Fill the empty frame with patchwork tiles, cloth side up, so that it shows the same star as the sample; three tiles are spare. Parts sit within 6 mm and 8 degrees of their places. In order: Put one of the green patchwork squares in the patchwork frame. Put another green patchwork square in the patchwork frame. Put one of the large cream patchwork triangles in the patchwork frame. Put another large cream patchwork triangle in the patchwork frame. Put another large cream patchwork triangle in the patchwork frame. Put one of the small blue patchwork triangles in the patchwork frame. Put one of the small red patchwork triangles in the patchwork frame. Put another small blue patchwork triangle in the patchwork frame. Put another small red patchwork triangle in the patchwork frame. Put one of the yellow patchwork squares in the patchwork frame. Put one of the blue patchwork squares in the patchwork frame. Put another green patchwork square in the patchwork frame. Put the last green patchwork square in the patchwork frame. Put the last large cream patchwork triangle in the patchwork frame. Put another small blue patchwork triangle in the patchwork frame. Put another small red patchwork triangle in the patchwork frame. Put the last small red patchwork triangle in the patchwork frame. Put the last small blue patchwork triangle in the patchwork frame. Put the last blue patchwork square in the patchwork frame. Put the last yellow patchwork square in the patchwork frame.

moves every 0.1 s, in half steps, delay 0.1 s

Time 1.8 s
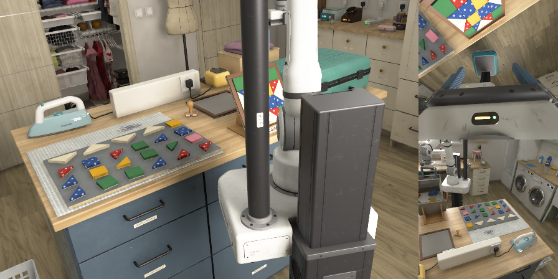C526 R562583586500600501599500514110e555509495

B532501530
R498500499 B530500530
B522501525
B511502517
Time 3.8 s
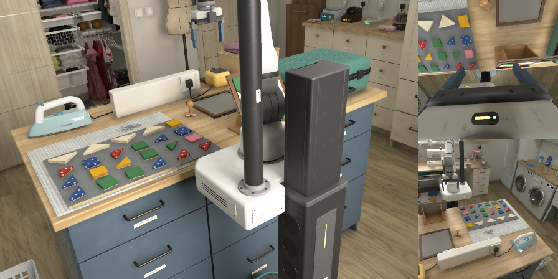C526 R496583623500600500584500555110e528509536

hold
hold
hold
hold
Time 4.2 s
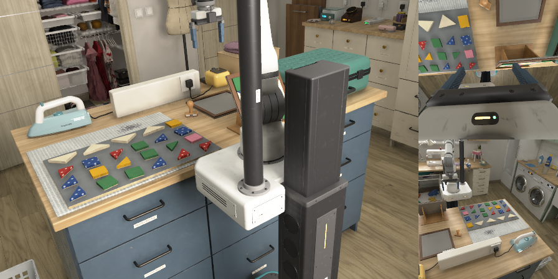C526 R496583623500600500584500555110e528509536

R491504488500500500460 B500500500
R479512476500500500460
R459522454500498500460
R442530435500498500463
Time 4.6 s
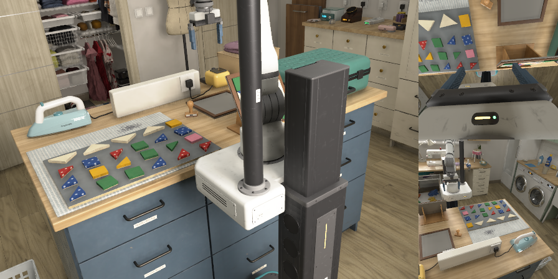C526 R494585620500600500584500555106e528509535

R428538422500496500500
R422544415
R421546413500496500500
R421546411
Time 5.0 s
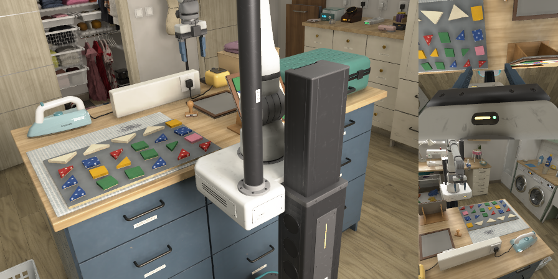C526 R479593604500600501582499557070e528508529

R421548411499498502500
R421548413499496502500
R420550414
R420552414497498501500
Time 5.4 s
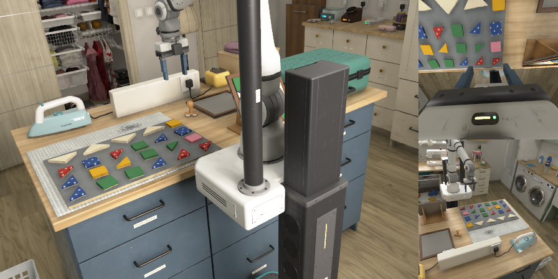C526 R462603585500600501581499559069e526508527

R420554414497496501500
R422556415
R422558415499496502500
R422560415
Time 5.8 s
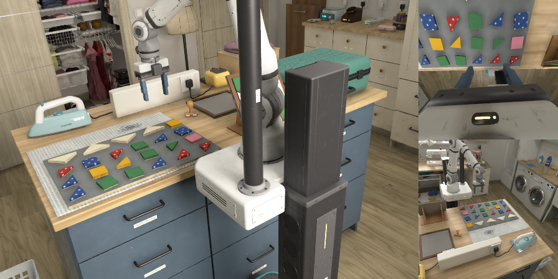C526 R445615566501600500580499561069e516510528

R423562418499498502500
R422564420499496502500
R424566420
R426570421498498499500
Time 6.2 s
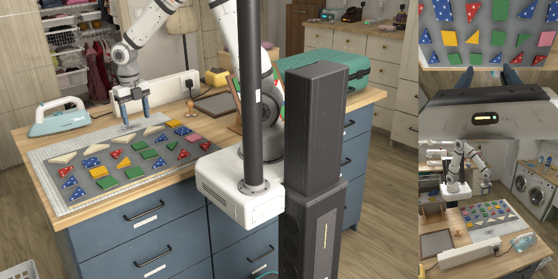C526 R429628548500600501578499563069e501514528

R427574423498498499500
R429576426499496502500
R435574432
R446568443499498502500
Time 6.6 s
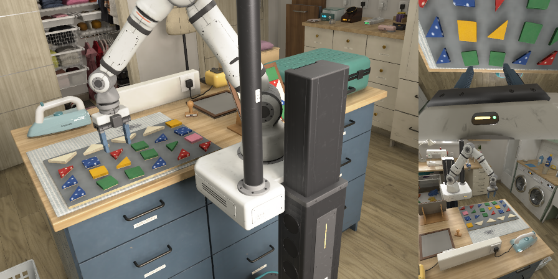C526 R413644531501600501577499564069e482523524

R461552461
R474532476
R489514490
hold
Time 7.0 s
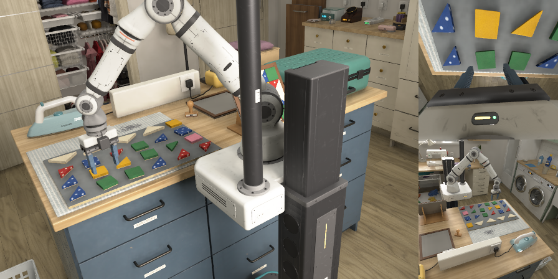C526 R404655521500600501576499565069e470531520

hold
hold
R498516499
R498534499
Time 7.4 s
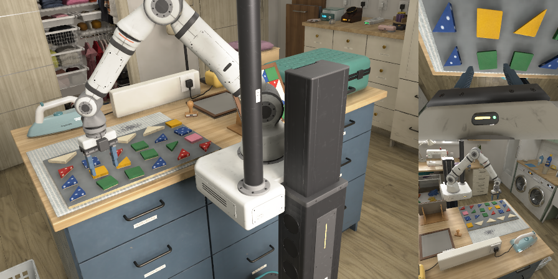C526 R404656521500600500576500565069e470531520

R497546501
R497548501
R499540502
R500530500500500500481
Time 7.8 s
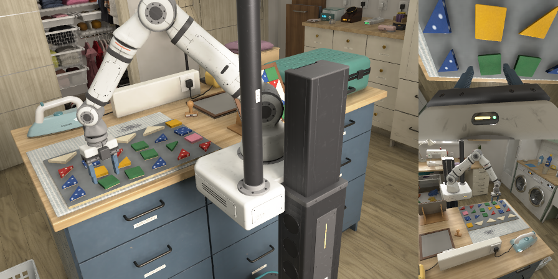C526 R404665521500600500576500565069e465536520

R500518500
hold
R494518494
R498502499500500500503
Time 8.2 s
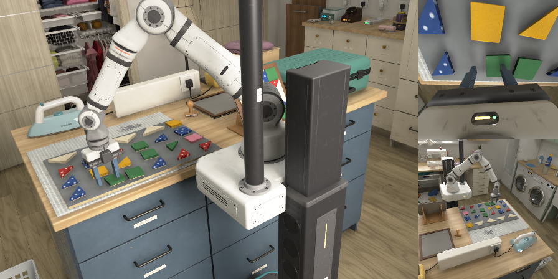C526 R405667522501600501576498565054e463537520

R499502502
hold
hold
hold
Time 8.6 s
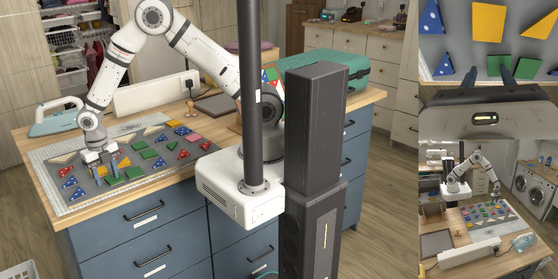C526 R404667521502600502576497565053e463537520

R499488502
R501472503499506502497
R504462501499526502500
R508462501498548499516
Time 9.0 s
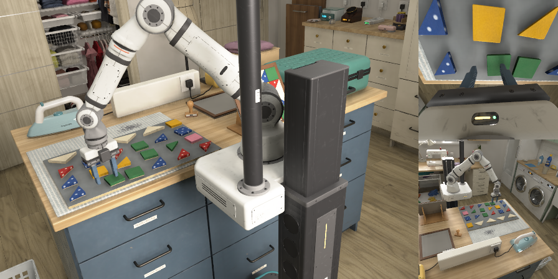C526 R404665522502600502577498563053e465536520

R508472503498562499500
R509484505500570500500
R509490505499572502500
R507494505499572502500
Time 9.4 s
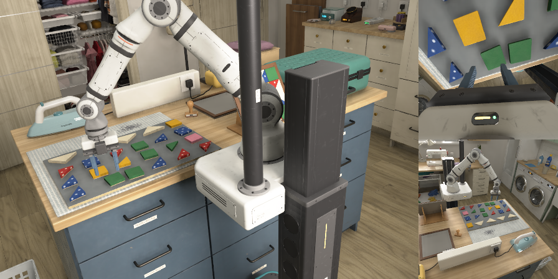C526 R406658522502600500597498525060e469532521

R506498506500574500500
R506502506500574500500
R506504508499572502500
R506506508501572503500
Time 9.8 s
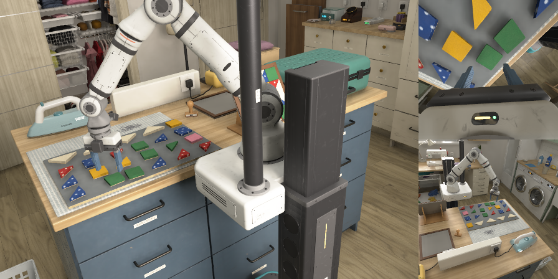C526 R407658524501600499595499470069e470531522

R506508508502568501500
R504510508500558500500
R504510506500542500500
R503508503500526500500
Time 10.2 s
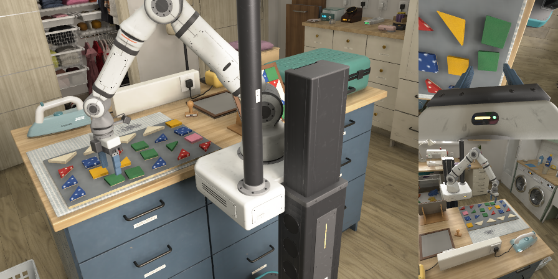C526 R408660525500600499569500428069e470531523

R502504501500512500500
hold
hold
R500516500
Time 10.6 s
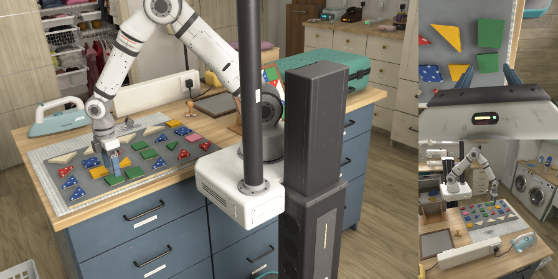C526 R409661526500600499560500420069e470531523

R500532500500502500500
R500540500
R500536500502500501481
R502522501
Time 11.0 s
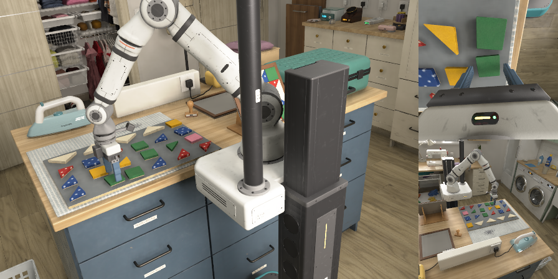C526 R408666526500600499559499419069e466534523

R500508500500500500500
R500502500
hold
hold
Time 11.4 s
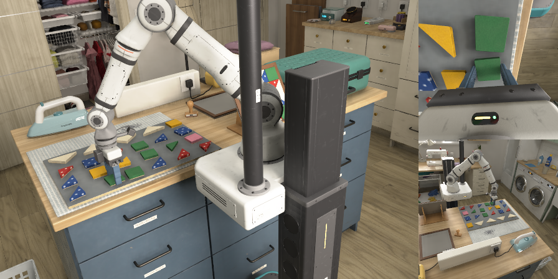C526 R409669526500600500559500420054e465536523

hold
hold
R500486500
R504468506
R519456526
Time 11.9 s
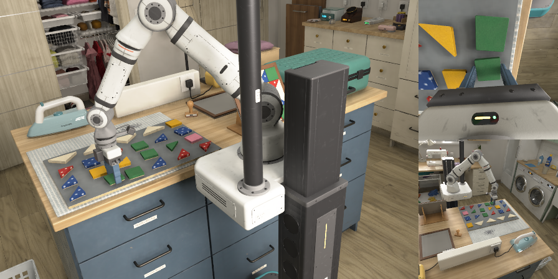C526 R409668526500600500559500420053e465535523

R535456551
R555468579
R570480601
R578490610
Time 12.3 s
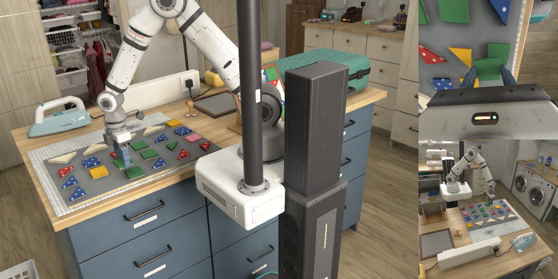C526 R418660539499600499559500420053e474528528

R579496613
R577500612
R578502610
R580502611
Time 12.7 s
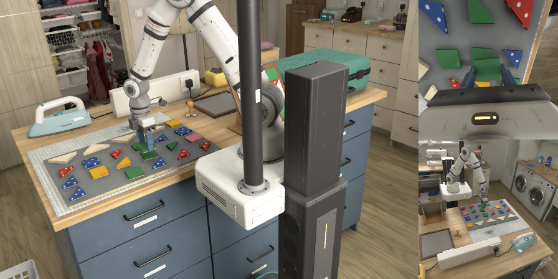C526 R434659564499600499559500420053e483524540

R579500613501502498500
R577498612
R577498612
R579498613
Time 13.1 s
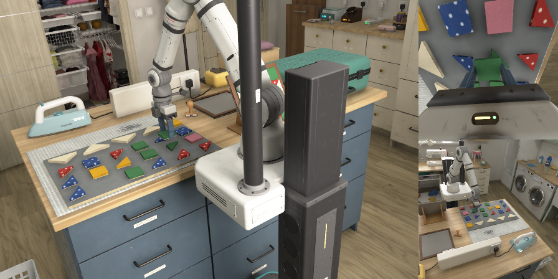C526 R452659588500600499559499419053e492523553

R578498615
R579498613
R577496612502502501500
R576494614
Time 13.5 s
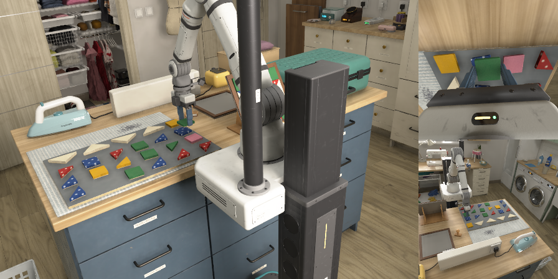C526 R469658612500600499558499419053e500525565

R579496613
R579496613
R579494613501502498500
R581494613
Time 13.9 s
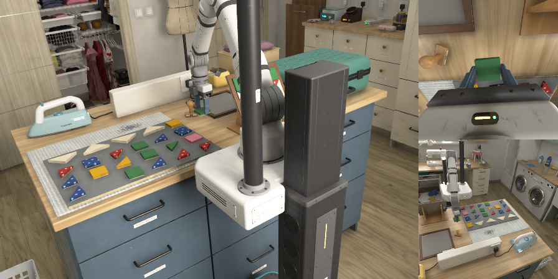C526 R486657637499600499558500418053e509529577

R582494611
R580494611
R580492611503502499500
R582492610
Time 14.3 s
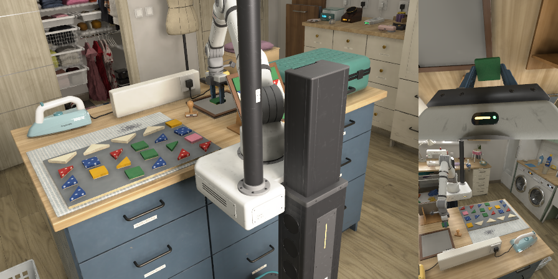C526 R501656658499600499557499418053e518537589

R580492609500502500500
R576494603500502500500
R567496592
R549496566503502499500
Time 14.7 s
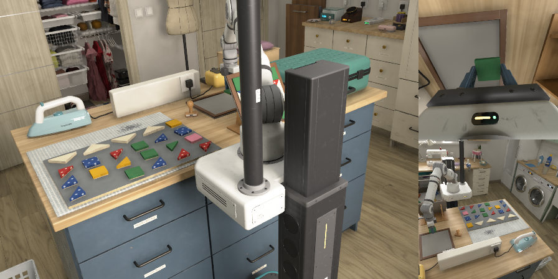C526 R520654684499600499556499417053e526550601

R530496540
R513496517
R504498506
R500500500
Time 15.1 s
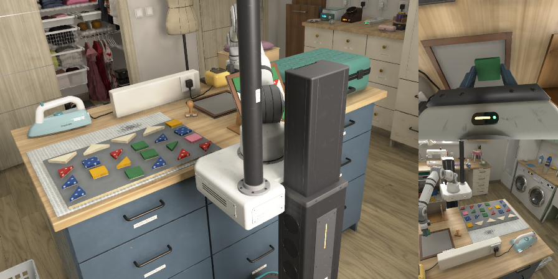C526 R526654692500600500555500416053e530558606

hold
R501502498
R510514497
R519528494
R526540492
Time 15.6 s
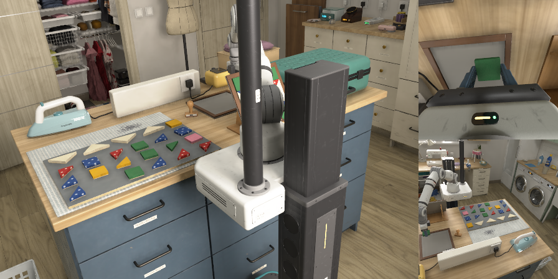C526 R527656691500600500555500416053e530558606

R527548490
R524550492
R517548493
R508538496
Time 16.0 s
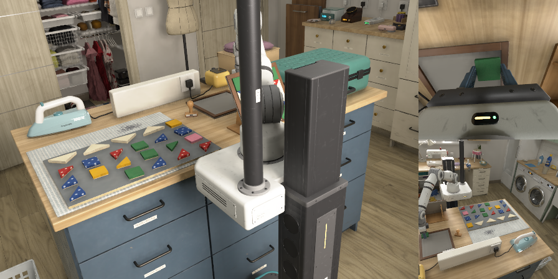C526 R533666690500600500555500416053e533561608

R503526499
R504512499
R507504498500500500510
R507502498500500500509
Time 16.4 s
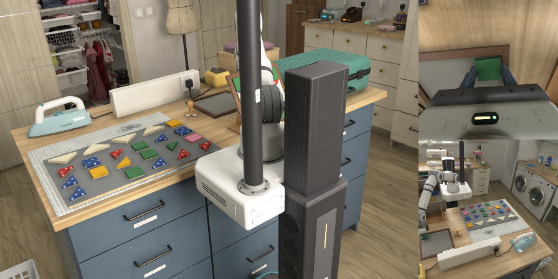C526 R534671689500600500555500416053e534564610

hold
hold
hold
hold
R500486500
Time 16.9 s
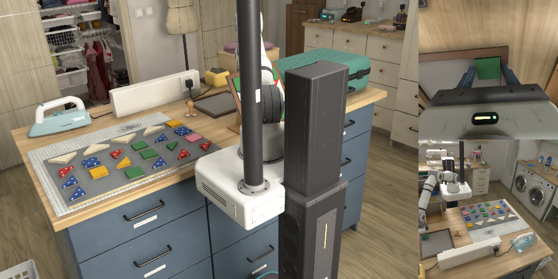C526 R534671689500600500555500416062e534564610

R497470497
R486456485500506500500
R471454469500512500507
R445466445500520500500
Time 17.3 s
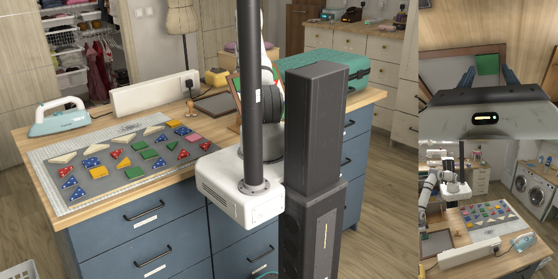C526 R533666688500600500553500415062e534560607

R424482422500526500500
R410490411500528500500
R407496408500526500500
R410500407499520502500
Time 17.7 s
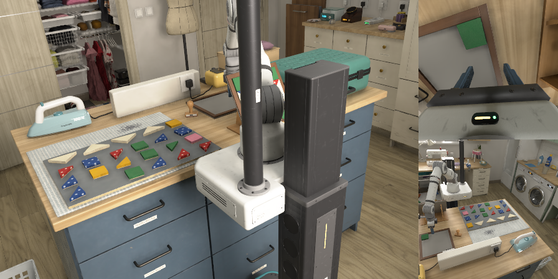C526 R518661673500600500538500407069e526546598

R410502407499514502500
R411502405500502500500
R411504403500488500500
R414502402497474501500
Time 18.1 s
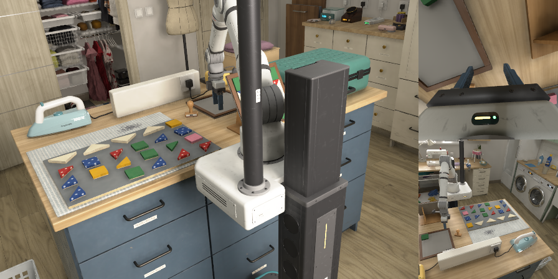C526 R499661652500600501528501404069e516537588

R419502399497462501500
R422500396500458500500
R425500393500460500500
R428500392497468501500
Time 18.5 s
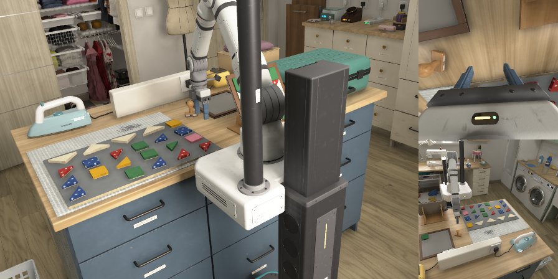C526 R480662630500600500551500414069e506530577

R430500391497480501500
R433498389
R434498388500504500500
R434498388500510500500
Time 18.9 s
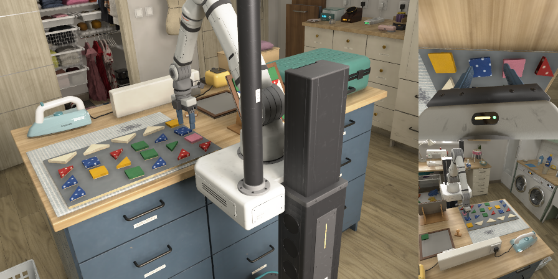C526 R465662606500600500564500423069e498526564

R436498388499512502500
R436496388497510501500
R434496388497510501500
R431498389500510500500
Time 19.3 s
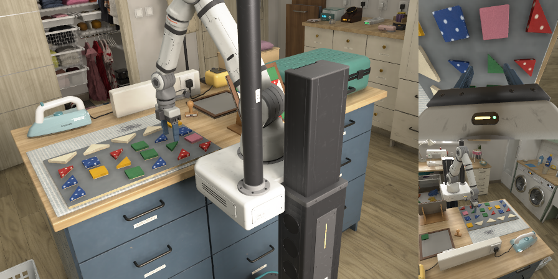C526 R451661581500600500559500419069e491523551

R431498389500510500500
R431496389497510501500
R432496391497512501500
R437498397499512502500
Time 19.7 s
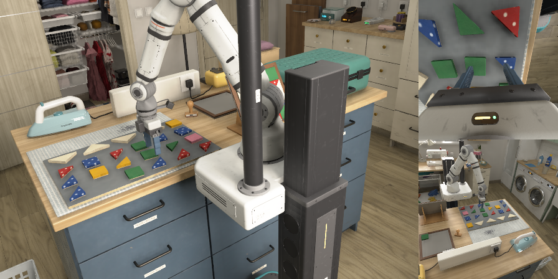C526 R437661556500600500553500415069e484523538

R443498408499510502500
R457498434
R472498460498504499500
R487498483
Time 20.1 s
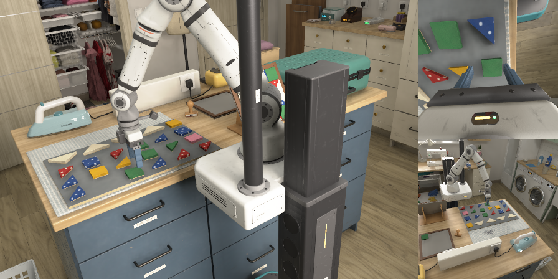C526 R426660537500600501547501412069e479525528

hold
R500500500
hold
R500504500
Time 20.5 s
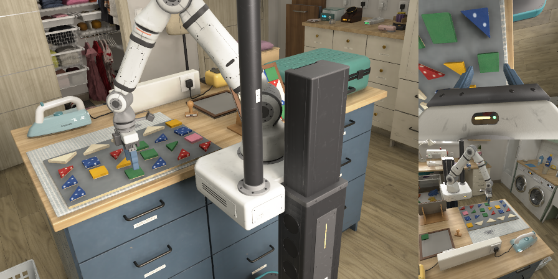C526 R424660534500600500546500411069e478525527

R500516500
R501530498
R499538497
R500536500500500500481
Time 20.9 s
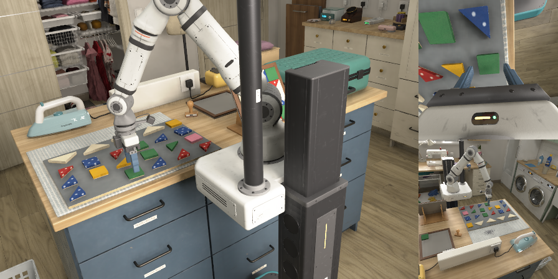C526 R424663534500600500546500411069e475527527

R500524500
R500510500
R500502500
hold
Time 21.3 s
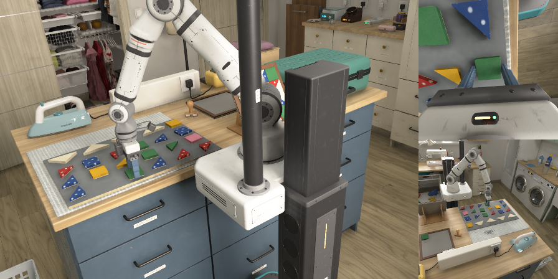C526 R424669534500600500546500411055e471530528

hold
hold
R500500500500500500496
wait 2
R500484500
R502466505
R518458528
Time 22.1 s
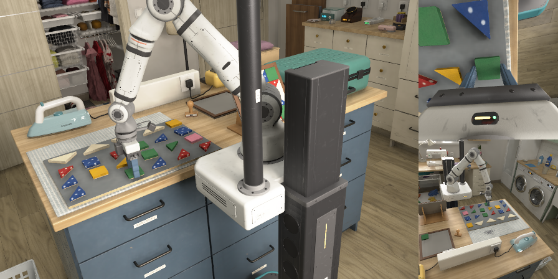C526 R424668534500600500546500411053e472529528

R533460556
R550472588
R561484609500498500500
R566492619
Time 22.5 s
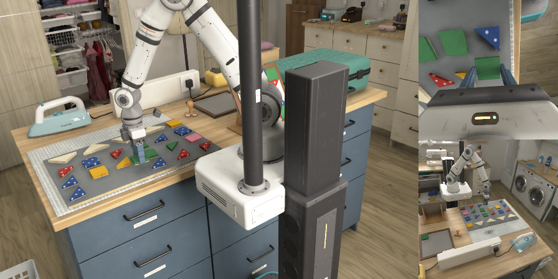C526 R430660546500600499546500411053e481524533

R568496619
R568500619
R568502619
R568502619
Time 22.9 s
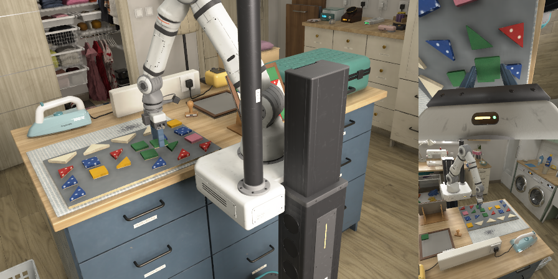C526 R445659572499600499547499412053e489522546

R566500619
R566498619503498499500
R567498621
R567498621
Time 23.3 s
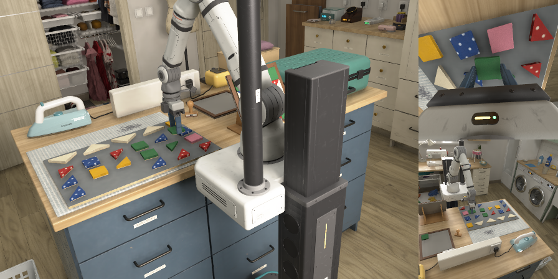C526 R459659597500600499547500412053e497524559

R568498619500498500500
R567498621
R567498621503498499500
R567496621503496499500
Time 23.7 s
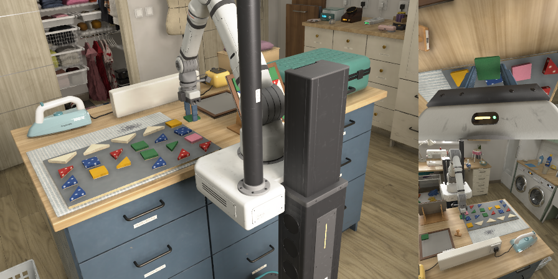C526 R474658623499600499548500412053e504528572

R566496621
R566496621500496500500
R564496620501494498500
R559494614503494499500
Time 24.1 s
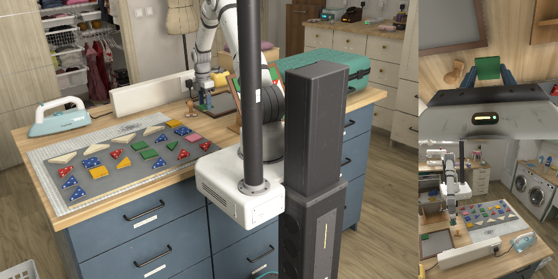C526 R488657650499600499550500414053e511535585

R553496603502494501500
R537496575500494500500
R522498546
R508498520
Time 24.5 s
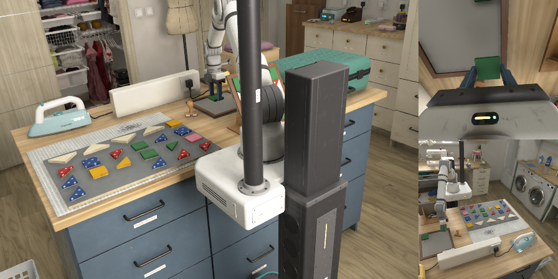C526 R500656671499600499554500416053e517545596

R502498505
hold
R500500500
R499502497
